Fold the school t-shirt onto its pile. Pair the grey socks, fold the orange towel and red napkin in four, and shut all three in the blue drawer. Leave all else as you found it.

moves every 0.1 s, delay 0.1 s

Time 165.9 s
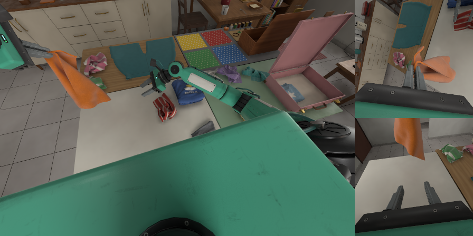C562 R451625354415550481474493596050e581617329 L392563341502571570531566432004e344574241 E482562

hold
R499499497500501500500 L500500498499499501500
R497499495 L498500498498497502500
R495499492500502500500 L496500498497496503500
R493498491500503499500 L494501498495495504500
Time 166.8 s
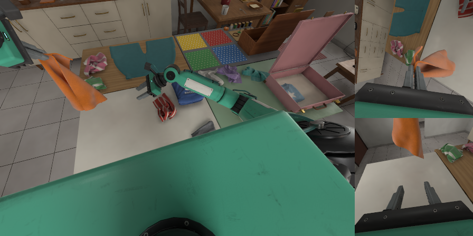C562 R444625348415550486481494598050e578619328 L387564340484579559535561429004e345571247 E482562

R489499486499505499500 L490501497493491507500
R489499485499504500500 L491501497493491507500e501486510
R489499486499504500500 L491501497494491508500e499480506
R489499485500504500500 L490501496494491508500e499481505
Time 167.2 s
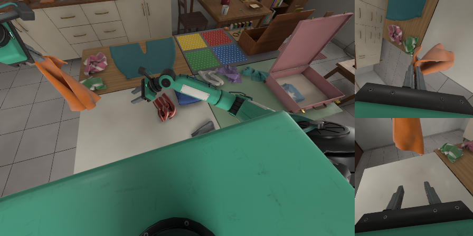C562 R439625342414551492488496599050e574621327 L382566339468582548538557427004e345565251 E482562

R489499485500505500500 L490501496494492508500e501483507
R489500486499505500500 L490501497495492508500e502481507
R488499486499504500500 L490500497495491508500e502481507
R489499487499504500500 L490500496495491508500e502483507
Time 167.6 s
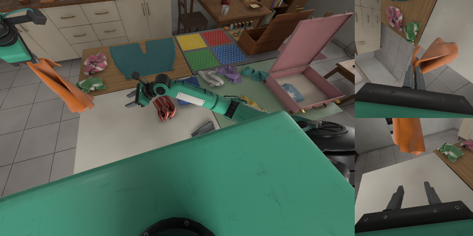C562 R434625336414551496494497600050e570624325 L377567338454581537540556428004e346559253 E482562

R489499486499505500500e492505498 L491501496496491509500e503483507
R489499486499505500500e485510491 L491500497496491509500e503479506
R489498486499504501500 L491499498496492509500e504473506
R489499486499504501500 L491500497496492509500e504470504
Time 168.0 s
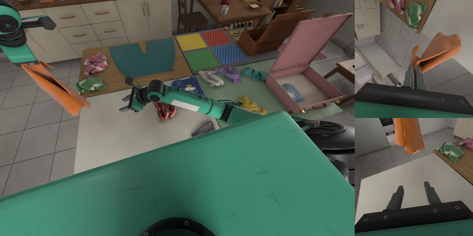C562 R428625330414551501501499600050e564628322 L372567337440576525542557429004e346550255 E482562

R491499488500504500500 L493500497497493508500e504473503
R493499490500503500500 L494499497498494506500e505479504
R495499492500502501500 L496498498498496505500e504483503
R497499494500502501500 L498498498499497504500e504489504
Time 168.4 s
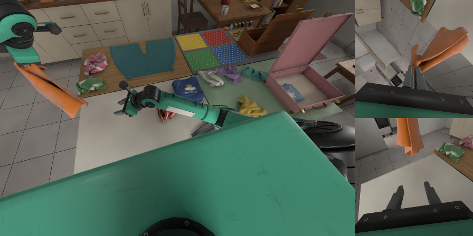C562 R424625325414550506507500600050e558633316 L368568336429569514542559431004e349536257 E482562

hold
L501499499
R501499499 L501499499
hold
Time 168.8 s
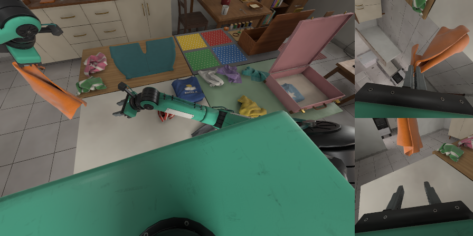C562 R424625325414550507508500600050e557633315 L368568336427567513542559431004e349535257 E482562

hold
hold
hold
hold
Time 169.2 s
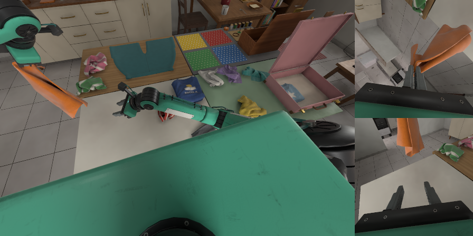C562 R423625325414550507508500600050e557633315 L368567336427568513542559431004e349535257 E482562

hold
E505499
E526497
E557493
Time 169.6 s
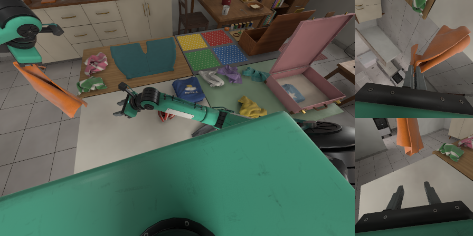C562 R425625326414550508509500600050e558634315 L369568337428568514542559431004e349535259 E483562

E585489
E597487
E588488
E560492
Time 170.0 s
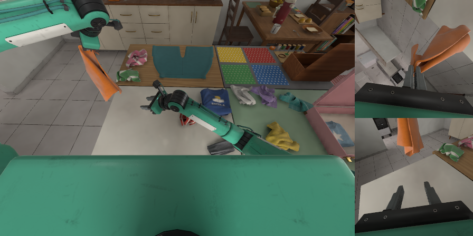C560 R461626345422550537542500591050e583634289 L413568375437568538515559421004e367536307 E503559

hold
hold
hold
hold
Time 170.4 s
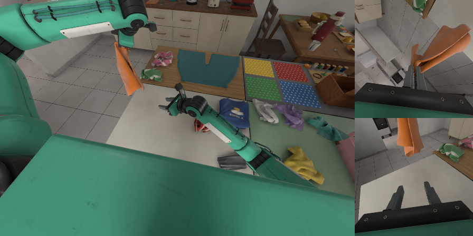C559 R479626349428550549556500583050e590635275 L436569386444568547503559419004e381537327 E512558

hold
hold
hold
hold
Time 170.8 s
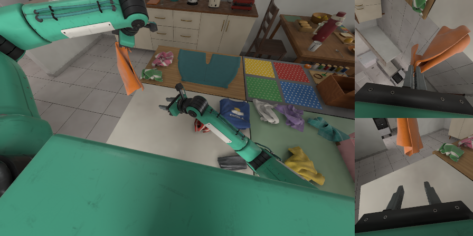C559 R479626349428550549556500583050e590635275 L436569386444568548503559419004e381537327 E512558

hold
hold
hold
hold
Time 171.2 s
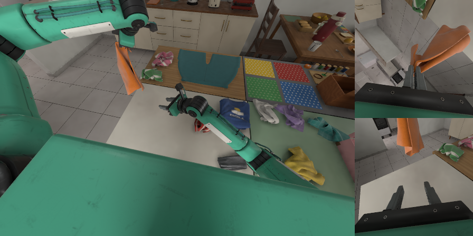C559 R479626349428550549556500583050e590635275 L436569386444568548503559419004e381537327 E512558

hold
hold
R499499499500502500500
R497499499501503501500
R494500499502505502500
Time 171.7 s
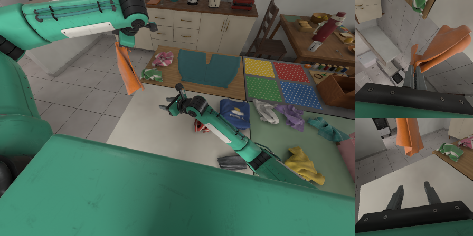C559 R479626349429550549557500582050e590635275 L436569386444568548503559419004e381537327 E512558

R492500500503507502497
R490500501504509502500
R488500502504511503500
R487500502505512504500
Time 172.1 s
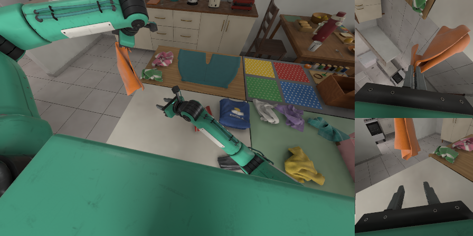C559 R474626350434545560566498575047e579642268 L436569386444568547503559419004e381537327 E512558

R487499502505511504500
R486499502505511503500
R486500503505511503500
R485500503505511504497
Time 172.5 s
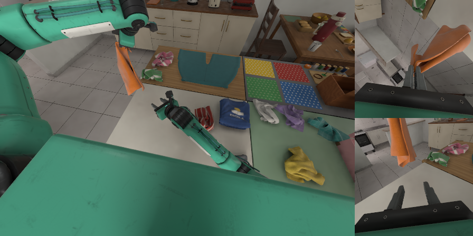C559 R469626351442538572577497564047e568647262 L436569386444568548503559419004e381537327 E512558

R486500503504511504500
R492499501503507502500e485501496
R498499500e508495512
Re516493518
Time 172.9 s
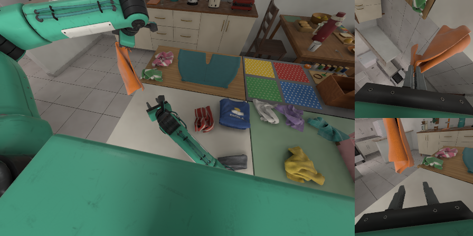C558 R463627353451531582585498552044e558649257 L436569386444568548503559419004e382537327 E512558

R497499501501503502500e500497507
R489500502504507503500
R488499501504507503500e481501494
Re501497509
